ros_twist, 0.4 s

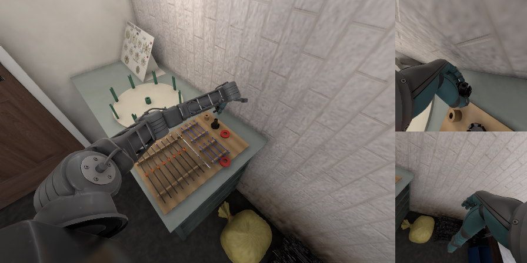R 362 -50 1111, 0 0 -100, 100 0 0, 96, tips 15 -12 123, 21 106 124, 4 106 125, -13 107 122. L 561 632 833, -16 7 -98, -36 -93 0, 41, tips 15 -18 124, 24 -74 125, 6 -74 125, -10 -41 57. Base. Camera 191 70 1450, 25 58 -78, 92 -40 0

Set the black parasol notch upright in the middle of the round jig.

right_twist: {linear: {x: 0.000, y: 0.000, z: 0.000}, angular: {x: 0.00, y: 0.00, z: 0.00}}
right_gripper: {position: 0.096}
right_thumb: {thumb_x: 0.000, thumb_y: 0.000, thumb_z: 0.000}
right_index: {index_x: 0.000, index_y: 0.000, index_z: 0.000}
right_middle: {middle_x: 0.000, middle_y: 0.000, middle_z: 0.000}
right_ring: {ring_x: 0.000, ring_y: 0.000, ring_z: 0.000}
left_twist: {linear: {x: -0.090, y: -0.007, z: 0.095}, angular: {x: -0.19, y: -0.30, z: -0.49}}
left_gripper: {position: 0.027}
left_thumb: {thumb_x: 0.000, thumb_y: 0.000, thumb_z: 0.000}
left_index: {index_x: 0.000, index_y: 0.000, index_z: 0.000}
left_middle: {middle_x: 0.000, middle_y: 0.000, middle_z: 0.000}
left_ring: {ring_x: 0.000, ring_y: 0.000, ring_z: 0.000}
cmd_vel: {linear: {x: 0.000, y: 0.000}, angular: {z: 0.000}}
